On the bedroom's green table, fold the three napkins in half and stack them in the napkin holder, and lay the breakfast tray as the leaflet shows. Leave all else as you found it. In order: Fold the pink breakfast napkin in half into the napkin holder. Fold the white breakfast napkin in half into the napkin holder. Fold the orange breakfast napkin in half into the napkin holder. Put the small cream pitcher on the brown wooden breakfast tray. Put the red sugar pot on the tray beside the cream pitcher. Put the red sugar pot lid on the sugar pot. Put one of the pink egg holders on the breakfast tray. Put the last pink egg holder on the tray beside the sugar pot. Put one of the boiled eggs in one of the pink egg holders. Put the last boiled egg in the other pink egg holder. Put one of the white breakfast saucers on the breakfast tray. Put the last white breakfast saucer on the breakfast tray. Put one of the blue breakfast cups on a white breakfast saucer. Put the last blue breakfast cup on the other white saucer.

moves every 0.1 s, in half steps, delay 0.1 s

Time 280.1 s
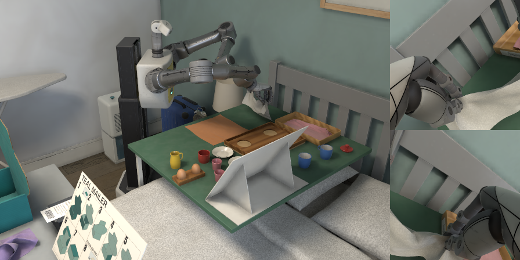C528 R597710731529595511589469533000t517543634i526553635m509553636r489551632e504642656 L580710769517598505406518472000t520444629i527434637m505442634r489444631e551642846

R518458496505504483500t505539479 L506456491503502488500t502476485e489472487
R522462493506506485500t505539479 L509460490503504488500t502476485
R529466491504506485500t505539479i493477488 L516466488503504490500t502476485
R534470490504506485500t505539479 L521470485503504490500t502476485
R536476489504508485500t505539479 L524476481501504490500t502476485
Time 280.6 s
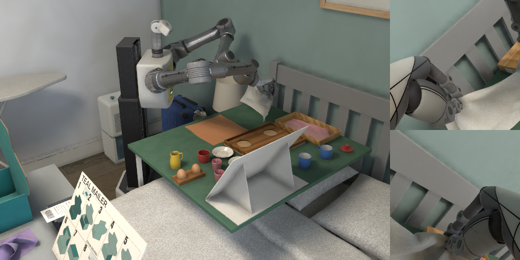C528 R605701729543590513585455527000t517543634i525553635m509553636r489551632e503643655 L585701766526596507407527476000t520444629i527434637m505442634r489444631e548637843

R537478487504508486500t505539479 L524478479501506490500t502476485
R537480485504506486500t505539479 L526480480503506490500t502476485
R537482487504506486500t505539479 L527480482503504490500t502476485
R538482487502508486500t505539479 L528482480501504490500t502476485
R538480487502508486500t505539479 L526482480501506490500t502476485
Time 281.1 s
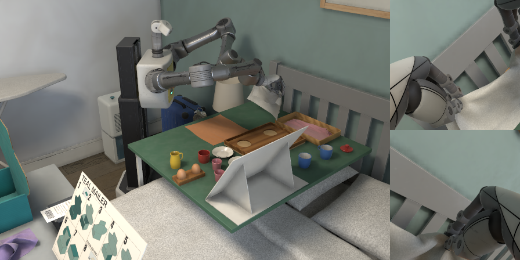C528 R616696724554583513581445520000t517543634i525553635m509553636r489551632e506647655 L593695760535594507409535480000t520444629i527434637m505442634r489444631e548637839

R532484488503506488500t505539479 L521484485501504490500t502476485
R523486490503504490500t505539479 L516486488500504492500t502476485
R514490495502504492500t505539479 L510490492t502476485
R509492498t505539479 L507492498501502496500t502476485
R504496501t505539479 L502496501t502476485e498498493
